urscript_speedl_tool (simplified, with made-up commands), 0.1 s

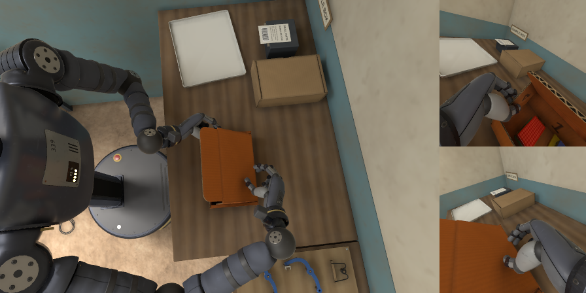R 105 771 93, -54 69 48, 66 0 75, 31, tips 15 24 124, 24 70 125, 6 70 125, -10 41 66, -21 39 59. L -6 804 233, 79 57 -24, -29 0 -96, 5, tips 16 -35 124, 24 -56 126, 7 -54 125, -10 -43 56, -22 -42 51. Base. Camera 902, 0 97 23, 100 0 0

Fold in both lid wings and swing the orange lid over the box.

right: speedl(in_tool([0.000, 0.000, 0.000, 0.00, 0.00, 0.00]), a=5)
right: rq_move(173)
right: set_thumb([0.000, 0.000, 0.000])
right: set_index([0.000, 0.000, 0.000])
right: set_middle([0.000, 0.000, 0.000])
right: set_ring([0.000, 0.000, 0.000])
right: set_little([0.000, 0.000, 0.000])
left: speedl(in_tool([0.000, 0.000, 0.000, 0.00, 0.00, 0.00]), a=5)
left: rq_move(193)
left: set_thumb([-0.004, 0.019, 0.000])
left: set_index([0.000, -0.058, -0.005])
left: set_middle([0.001, -0.050, 0.000])
left: set_ring([0.001, 0.006, 0.021])
left: set_little([-0.002, 0.005, 0.016])
set_base([0.000, 0.000, 0.00])
